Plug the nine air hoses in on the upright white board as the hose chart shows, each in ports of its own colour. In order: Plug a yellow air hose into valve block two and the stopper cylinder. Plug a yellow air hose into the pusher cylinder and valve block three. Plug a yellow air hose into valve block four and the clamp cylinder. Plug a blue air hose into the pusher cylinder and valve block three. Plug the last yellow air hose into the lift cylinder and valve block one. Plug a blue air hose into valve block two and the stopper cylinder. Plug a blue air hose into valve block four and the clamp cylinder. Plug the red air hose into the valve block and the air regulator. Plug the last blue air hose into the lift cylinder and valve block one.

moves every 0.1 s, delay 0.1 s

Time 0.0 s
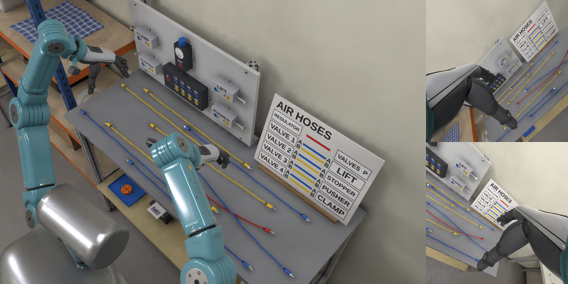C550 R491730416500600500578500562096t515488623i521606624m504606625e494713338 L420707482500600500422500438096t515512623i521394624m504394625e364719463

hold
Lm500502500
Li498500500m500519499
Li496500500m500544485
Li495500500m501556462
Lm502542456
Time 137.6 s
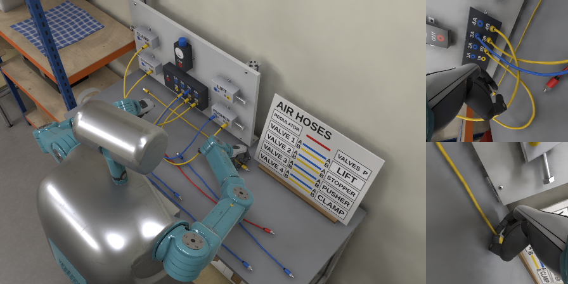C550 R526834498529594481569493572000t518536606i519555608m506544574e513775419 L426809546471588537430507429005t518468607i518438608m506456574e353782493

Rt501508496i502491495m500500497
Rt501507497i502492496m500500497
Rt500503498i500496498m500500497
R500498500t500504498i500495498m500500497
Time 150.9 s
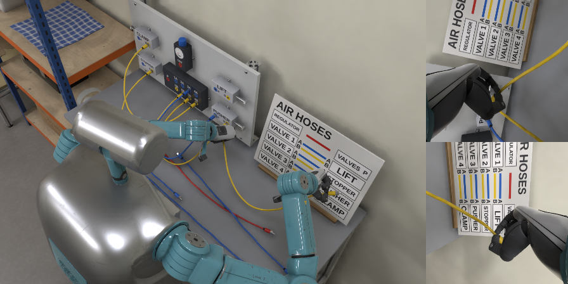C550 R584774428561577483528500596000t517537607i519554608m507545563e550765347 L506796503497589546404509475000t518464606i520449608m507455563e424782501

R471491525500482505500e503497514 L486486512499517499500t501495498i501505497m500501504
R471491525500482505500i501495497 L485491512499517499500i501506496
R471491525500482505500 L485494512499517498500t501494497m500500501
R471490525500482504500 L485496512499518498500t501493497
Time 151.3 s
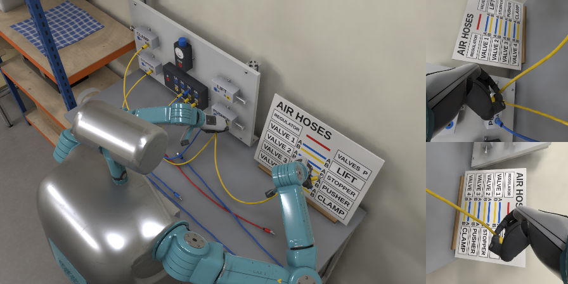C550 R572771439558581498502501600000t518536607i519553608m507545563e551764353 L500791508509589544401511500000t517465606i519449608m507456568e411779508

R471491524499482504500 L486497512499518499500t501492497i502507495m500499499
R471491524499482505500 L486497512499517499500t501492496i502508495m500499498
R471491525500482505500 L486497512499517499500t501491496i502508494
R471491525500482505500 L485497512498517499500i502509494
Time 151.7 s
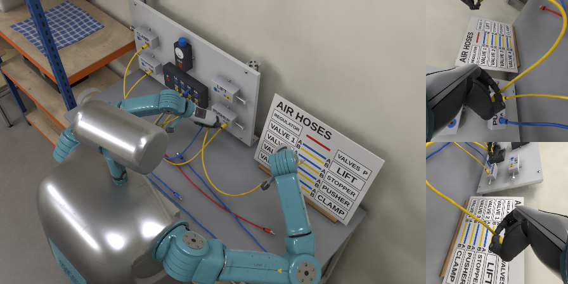C550 R559767450552585512475501597000t518536607i519553608m507545563e552763361 L495789512522589539404513525000t517464606i519449608m507455566e397775512

R471491525500482505500 L485498512498517499500t501490495m500500498
R471490525500482505500 L485498513499517498500i502510493
R472491524500483505500 L486498512499517498500t501489495
R474492522500484504500 L487497511499516499500i502511493m500500499
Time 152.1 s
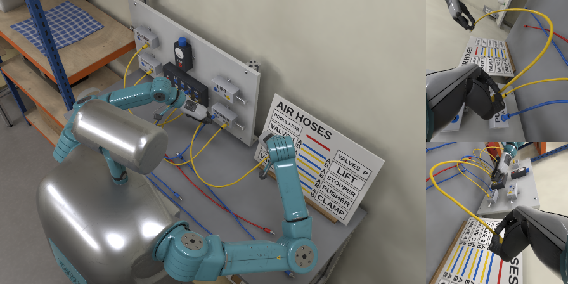C550 R548763460542588523453499588000t518536607i519553608m507545563e551762373 L489788516532589532412515546000t517464606i519449608m507455564e386770514

R478493519500486503500 L490498509499513499500t501492496i501508494m500500499
R485495513500490503500 L493498506500510499500t501495497i501506496
R490496508500494502500 L495499504500506499500
R495498504 L497499502500503500500
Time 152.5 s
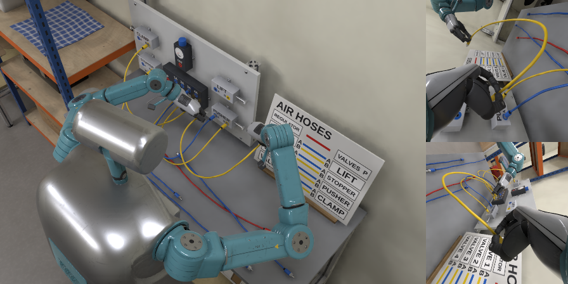C550 R537760468532590530436497577000t518536606i519553608m507545563e550760382 L485787520539589524424517563000t518464606i521449608m507455563e383768514

L499500500
hold
hold
hold
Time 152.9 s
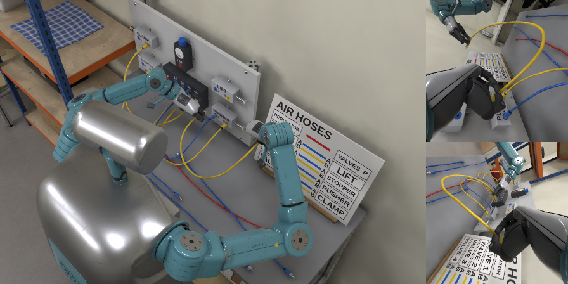C550 R537760469531590531435496576000t518536606i519553608m507545563e549760383 L485787520540589523425517564000t518464606i521449608m507455563e382768514

hold
B500503500
B499512500
B498527500
B498541499
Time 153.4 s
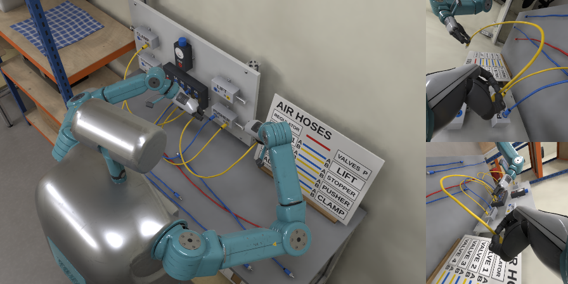C550 R535760471531590531435496576000t518536606i519553608m507545563e548760384 L482787522539589523425517564000t518464606i521449608m507455563e381768516

B497549499
B497549500
B497543500
B498531499
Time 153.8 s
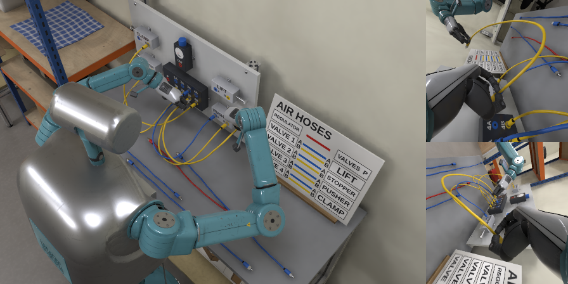C550 R518760485531590531435496576000t518536606i519553608m507545563e533760397 L466787537540589523425517564000t518464606i521449608m507455563e366768529

B499515499
hold
hold
hold
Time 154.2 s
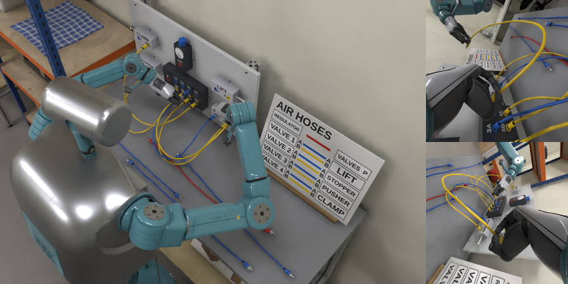C550 R514760489531590531435496576000t518536606i519553608m507545563e526760403 L462787540540589523425517564000t518464606i521449608m507455563e359768535

hold
hold
hold
hold
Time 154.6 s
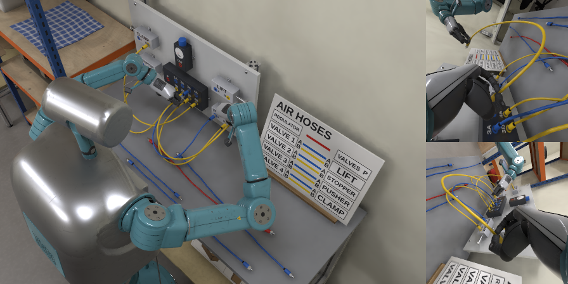C550 R514760489531590531435496576000t518536606i519553608m507545563e526760403 L462787540540589523425517564000t518464606i521449608m507455563e360768534

hold
hold
hold
R497500505499500501500 L496500504
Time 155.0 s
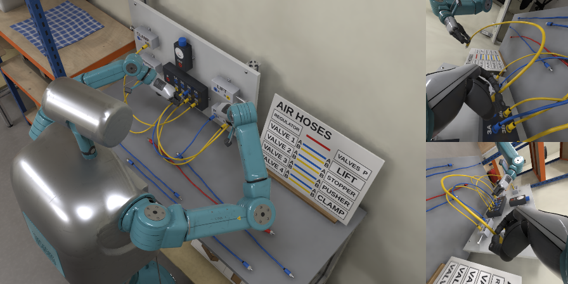C550 R514760489531590531435496576000t518536606i519553608m507545563e526760403 L462787540540589523425517564000t518464606i521449608m507455563e360768535

R493500512498500502500 L490500510
R487500521497500503500 L484503518
R482500528496500504500 L479507525
R478500535495500505500 L475513532
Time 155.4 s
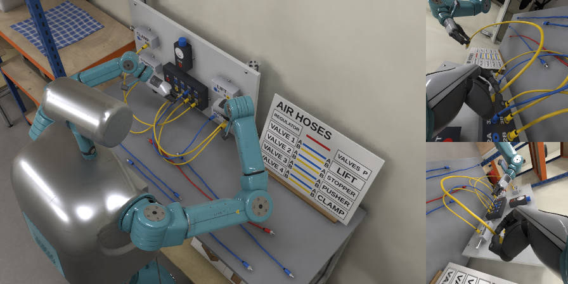C550 R510760495528592528435497576000t518536606i519553608m507545563e525759408 L457788546540589523425517564000t518464606i521449608m507455563e357768534

R476501538494499506500 L474518537
R479503536495499505500 L479522535
R485506530496500504500t501507497i502493496 L485524530500499501500
R492511522498500503500t501508496 L495523523
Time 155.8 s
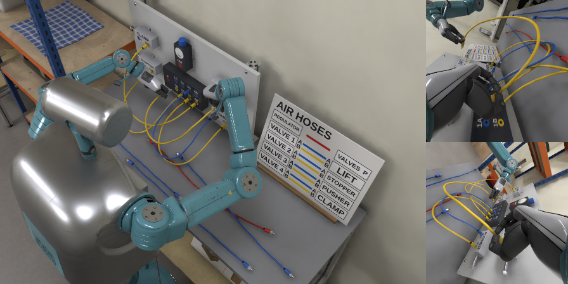C550 R500761510521596520435498576000t518536606i519553608m507545563e517754424 L447796560540589522425518564000t518464606i521449608m507455563e352768533

R498515516499500503500t501507497i501493496 L501521517
R503517511499500502500t500506497i499494496 L506518511t500493497i499507495
R505516507i499495497 L508515507t500494498i499506496
R504512504t501505497i501495497 L507511504
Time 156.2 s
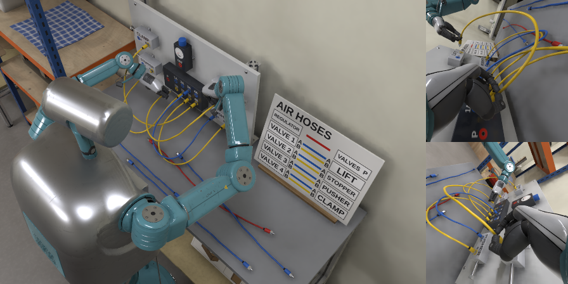C550 R500768516517597517435498576000t517537607i519553608m507545563e513754429 L448804567539589522425517563000t517464606i519449608m507455563e355771532

R502508502 L504507503
hold
R500501500 L501501500
hold
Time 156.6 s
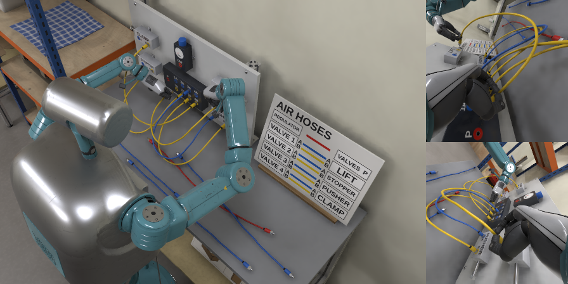C550 R500771517517597518435498576000t518536606i519554608m507545563e513756429 L450807568539589523424517563000t517464607i519449609m507455563e358773532

L500500500
hold
hold
hold
R501500502 L501501501
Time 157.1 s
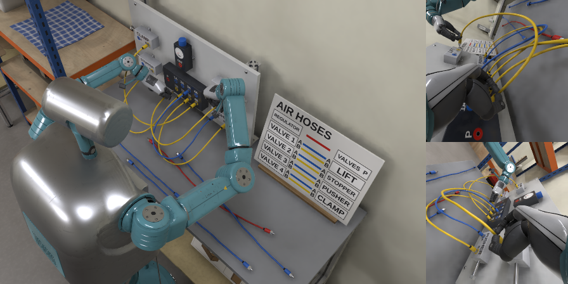C550 R501771517517597518435498576000t518536606i519554608m507545563e513756429 L450807568539589523424517563000t517464607i519449609m507455563e358773532

R502500505 L502502503
R503500507 L504503505
R504500508 L505503506
R504500507 L505502506
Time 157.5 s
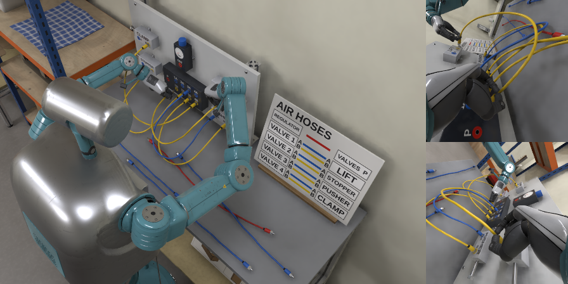C550 R502771519517597518435498576000t518536606i519554608m507545563e512755430 L451808569539589523424517563000t517464607i519449609m507455563e360773533

R504499505500500500500 L505500505
R505499503 L505498504
R505499502 L504497503
R506500502t500506498i501494497 L504496503t501494497
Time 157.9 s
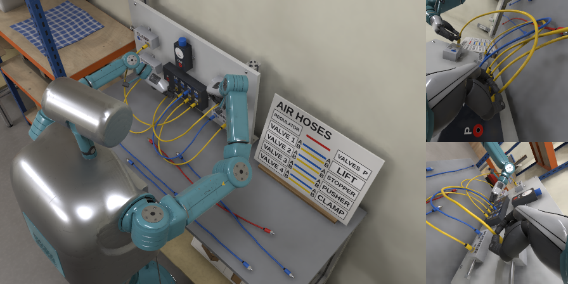C550 R503770521517597517435498576000t518536606i519553608m507545563e511753432 L453808571539589523424517563000t517464606i519449609m507455563e364773533

R508500502t500507497i501493496 L506496504t501493497i502508495
R509500503t501508496 L507497505t501492496
R510500505t501509496i502491495 L508497507t501491496i502509494
R511501506t501510495i502490494 L508498508t501489495i502510493
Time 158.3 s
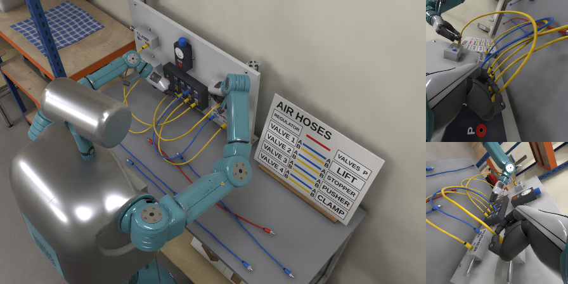C550 R505770521517597517435498576000t518536606i519554608m507545563e511752432 L453807572539589523424517563000t518465606i519449608m507455563e365772533

R512502507t501511494 L509499509i502511493
Ri501490493
Rt500511495
hold
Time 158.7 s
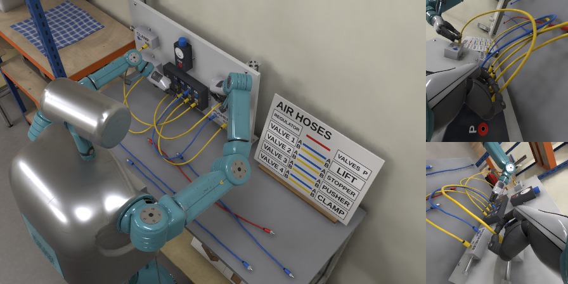C550 R506770522517597518434498575000t519537606i519554608m507545563e510751433 L455807573539589522424517563000t518465606i520449608m507455563e368772534

R507500502 L504499504
R504500500 L502499501
R501501498 L499499499
R499500497 L498499498
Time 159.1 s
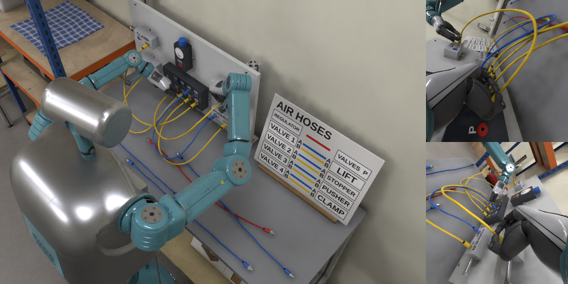C550 R506770522517597518435498576000t518537606i519554609m507545563e510752433 L454807572539589523424517563000t518465606i520449608m507455563e367772534

R498500497 L497500497
R498500498
Li502510493
Lt501489494i502511492
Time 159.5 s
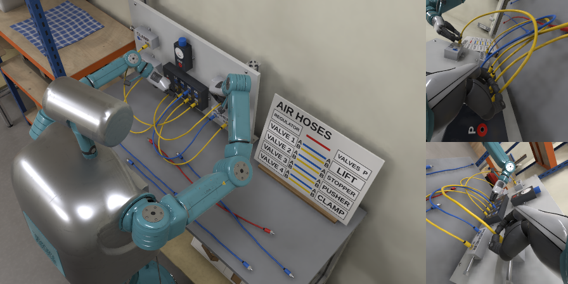C550 R505770521517597517435498576000t518537606i519554609m507545563e511753432 L454807572539589523424517563000t518464607i519449609m507455563e365772534

hold
hold
R499499499 L499499499
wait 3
Ri502490494 L499500499i502510493
Rt500505497i501496496m500499503 Lt501494497i501503496m500500502
Rt499498500i499504499m500499509 Lt500500499i499494498m500501507
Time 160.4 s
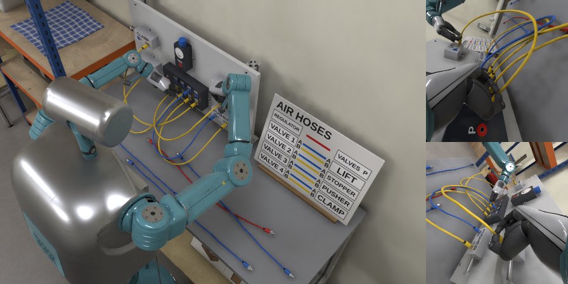C550 R505770521517597517435498576000t518538606i519554609m507545563e511753432 L454807572539589523424517563000t518464606i519449609m507455563e365772533

R499500499t499495501i499507499m500500508 Lt500503500i499490499
Rt500494501i499507499m500500506 Lt500504500i499490499
Rt500496500i499505500 Lt500504500m500500502
Ri499502500m499499503 Lt500502500i499498500m499500505
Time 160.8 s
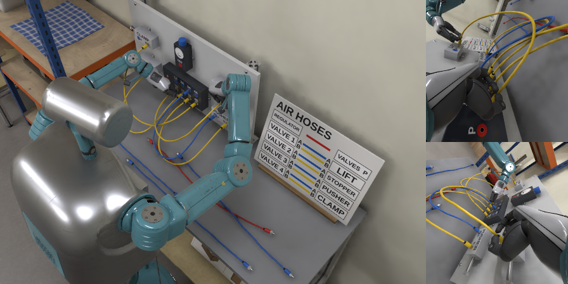C550 R505770521517597517435498576003t518534607i519560607m507544571e511753432 L454807572539589523424517563003t517466606i518440607m507456570e365772533

Rm499500502
R499498499500501500500 L499498499m500500502
R498493498500503500500m500500501 L497493497i500501500m500500501
R497489495500505499500 L494488494500499500500
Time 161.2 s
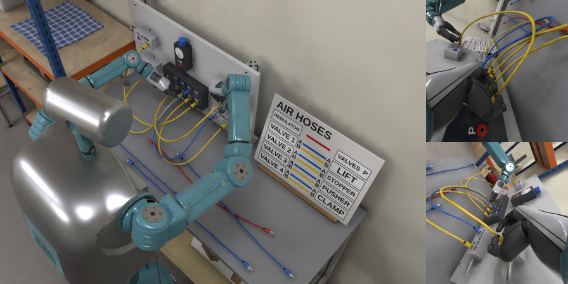C550 R505770521517597517435498576006t518532606i518562607m506543574e511753432 L454807572539589523424517563006t517468606i518438608m506457574e365772533

R499485490500509498500 L493482489500498500500
R502486483500512498500 L494477483500497500500
R506491475500515498500 L496475476500496500500
R511499469500517497500 L499477471500496500500
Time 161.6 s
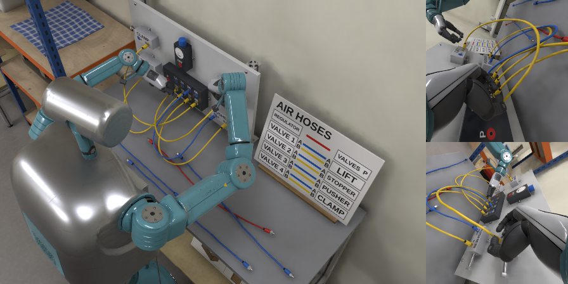C550 R505765518521597516443499582006t518532606i518562608m506543574e514752429 L451801568538589524423517562005t517468606i518438608m506457574e358770533

R516508465500518497500 L503483468500496500500
R519515464500517497500 L506489467500496501500
R520520464500517497500 L508493467500496501500
R521523464500518497500 L509496469499496500500
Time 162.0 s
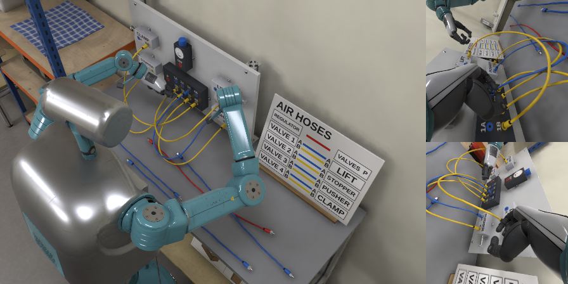C550 R511767502529595510468500595006t518532606i518562608m506543574e521758417 L452792554536589527419516556005t517468606i518438608m506457574e352768533

R521524465500518497500 L510498469499496500500
R522524466500517497500 L510499469500496500500
R522525465500517497500 L510499469500496500500
R522525465500518497500 L510499469500496500500
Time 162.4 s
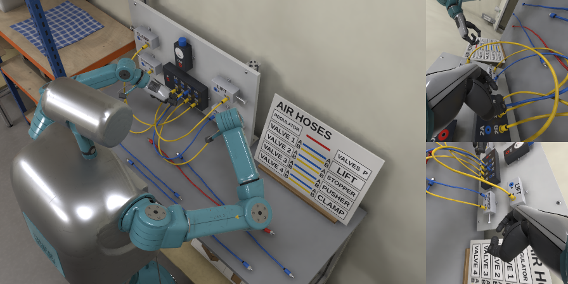C550 R521777487535594502494500600006t518532606i518562608m506543574e525765402 L456791541534589529415515551005t517468606i518438608m506457574e352769533

R522524465500518497500 L510499469500496500500
R522524466500517497500 L510499469500496500500
R522524466500517497500 L510499469500496500500
R522525465500518497500 L510499469500496501500
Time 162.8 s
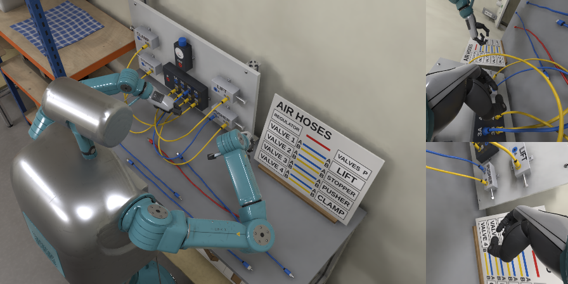C550 R530787472538592493520499598006t518532606i518562608m506543574e525771387 L460790528532589532412515545005t517468606i518438608m506457574e357772532

R522525465500518497500 L510498469500496501500
R521525465500517497500 L510498469500496500500
R521524466500517497500 L510499470500496500500
R521524466500517497500e496500475 L510501471500496500500
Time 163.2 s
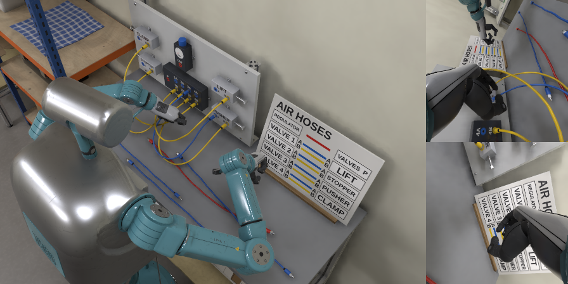C550 R540798457539591484544497590006t518532606i518562608m506543574e524774374 L464789515529590534409515540005t517468606i518438608m506457574e367777531

R521524466499517497500 L511502472500496501500
R520522468500516497500 L512502474500497501500
R518519472500514497500 L512502478500497500500
R514515478500511498500 L509503483500497500500
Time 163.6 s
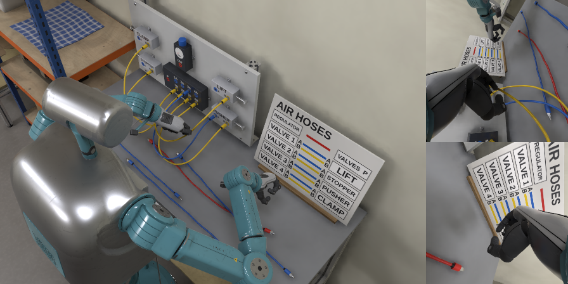C550 R549808442537589474565495576006t518532606i518562608m506543574e522774364 L469790503526590535407514535005t517468606i518438608m506457574e379782528

R510511485500508498500 L506503489
R506507491500505499500 L504502494
L502501497
hold
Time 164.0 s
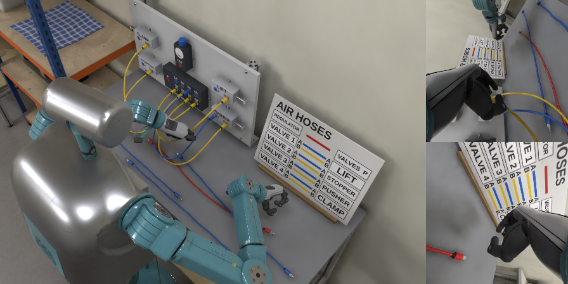C550 R553813435536588470574493567006t518532606i518562608m506543574e520775360 L472791498525590536406514532005t517468606i518438608m506457574e385784525

hold
B499498500
R500500500 B493490500
B483479501
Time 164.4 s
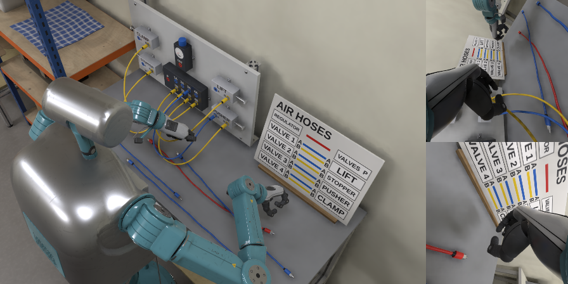C550 R553813434536588469574493567006t518532606i518562608m506543574e520775359 L472791497526590536406514532005t517468606i518438608m506457574e385784525

B474468501
B468461501
B465457502
B467459502
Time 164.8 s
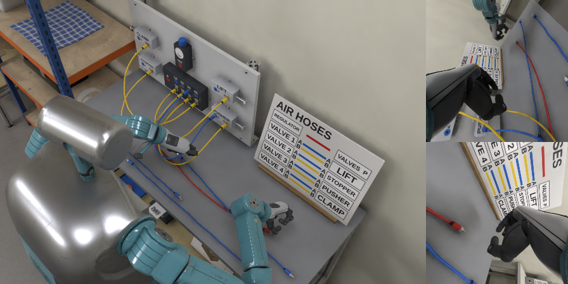C550 R555813415536588470574493567006t518532606i518562608m506543574e522775343 L474791478525590536406514532005t517468606i518438608m506457574e387784508

B471465502
B479474501
B488485501
hold
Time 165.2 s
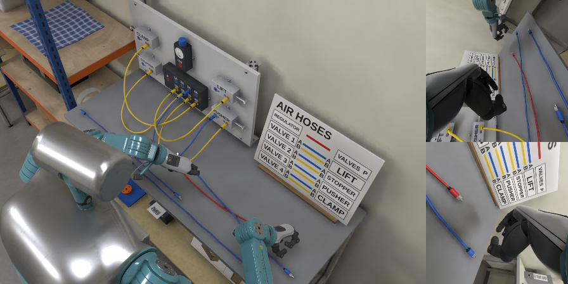C550 R557813397536588470573493568006t518532606i518562608m506543574e525775323 L476791459525590536406514531005t517468606i518438608m506457574e388784488

hold
hold
hold
hold
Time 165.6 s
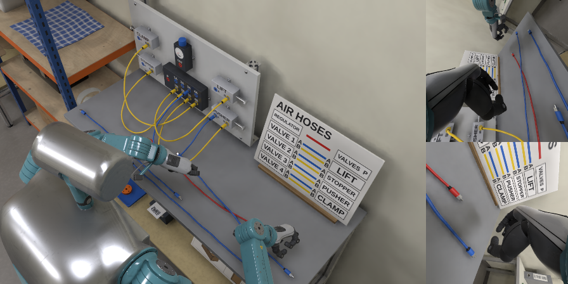C550 R557813398536588470573493568006t518532606i518562608m506543574e525775322 L476791460525590536406514531005t517468606i518438608m506457574e388784487

hold
hold
L501501501500498500500
R500501500 L503502502500495500500
R500502500 L505505505500492501500
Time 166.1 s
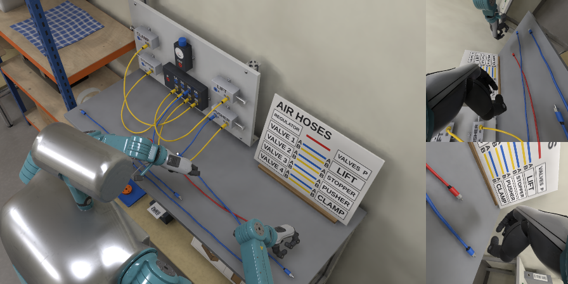C550 R557813397536588470573493568006t518532606i518562608m506543574e525775322 L476791460524590537405514529005t517468606i518438608m506457574e389784486

R500502499 L507507507500489501500
R500502499 L509509509501485501500
R500503499 L511509509501483501500
R500504499 L511510510501482501500
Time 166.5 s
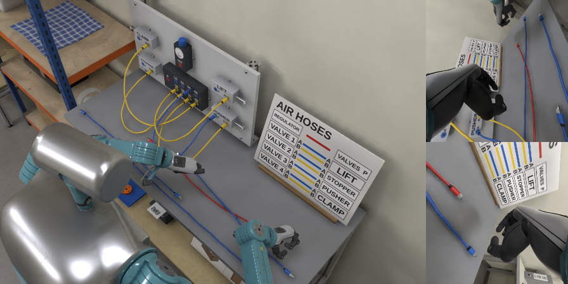C550 R557814397536588470573493568006t518532606i518562608m506543574e525775322 L479795463516590541401512512005t517468606i518438608m506457574e393786484

R500503499 L511510511501482501500
R500503499500501500500 L511510511501482502500
R500503499 L511510510501483502500
R500504499 L511510510501483501500
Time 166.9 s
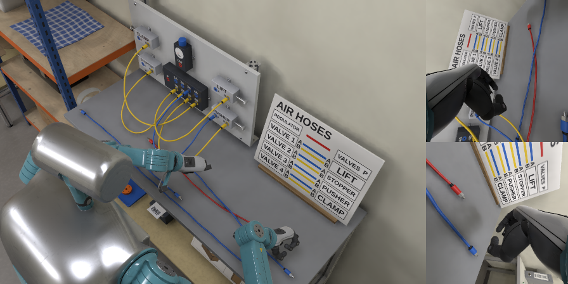C550 R557815397536588470574493567006t518532606i518562608m506543574e524775322 L483799468502590544402510485005t517468606i518438608m506457574e401788479

R500503499 L511509511501482501500
R500503500 L511509511501482501500
R500503500 L511510510501482501500
R500504499 L510510510501483501500
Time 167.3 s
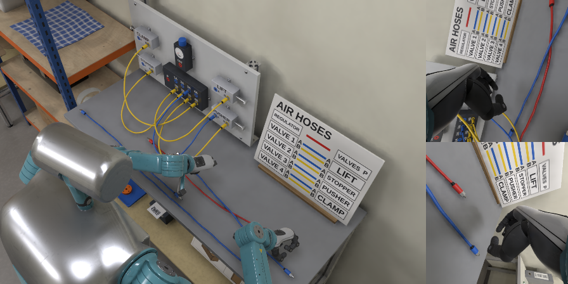C550 R557816397536588470574493567006t518532606i518562608m506543574e524776321 L487803473489589544409508460005t517468606i518438608m506457574e409789474

R500506497 L510509510501483501500
R499509494 L510509510501484501500
R498512491 L509508509501486501500
R497514490 L507506507501488501500
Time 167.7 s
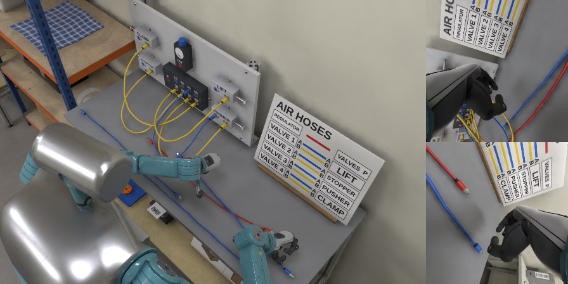C550 R557820395536588469574493567006t518532606i518562608m506543574e523776320 L491807477477589540421507439005t517468606i518438608m506457574e417788468

R497515490 L506505506501491501500
R498512492 L504504504500494500500
R499508494 L502503502500496500500
R499504497 L501501501
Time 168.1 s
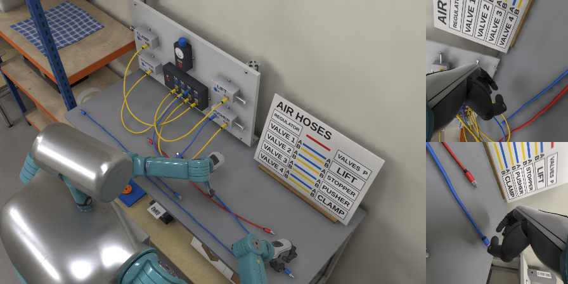C550 R556825391536588470574493567006t518532606i518562608m506543574e522776316 L493809479471588537429507430005t517468606i518438608m506457574e421786465

R500502499500501500500
hold
R500499501
hold
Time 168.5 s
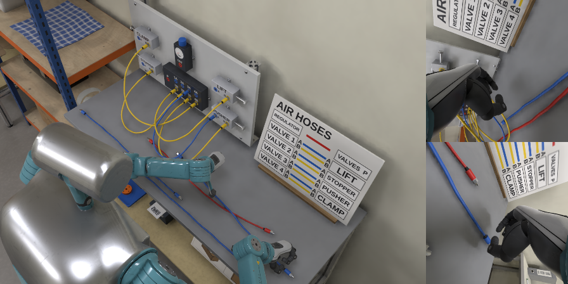C550 R556826390536588469574493567006t518532606i518562608m506543574e522776316 L493809479471588537430507429005t517468606i518438608m506457574e422786464

hold
hold
L500501501
hold
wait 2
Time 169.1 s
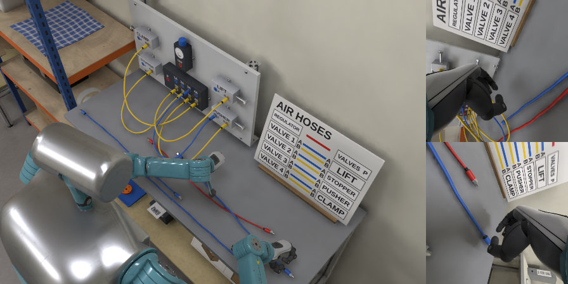C550 R556825391536588469574493567006t518532606i518562608m506543574e522776316 L493809479471588537430507429005t517468606i518438608m506457574e422786464

R500504500
R500507500499499500500
R500511499
R500514499500499500500
R500515499
